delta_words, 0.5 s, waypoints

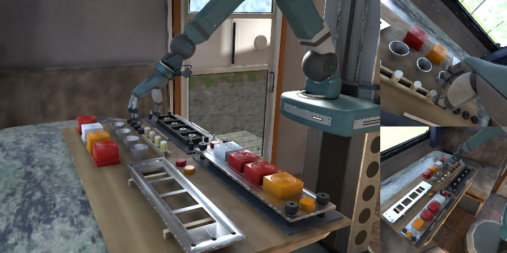R -127 288 994, 0 100 0, -97 0 -26, 24, tips 15 27 124, 24 66 126, 7 66 125. Base. Camera 681, 0 30 95, 100 0 0

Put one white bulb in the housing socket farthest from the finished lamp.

R right 1 down 29 open 1t500500500i500500500m500500500 B500500500
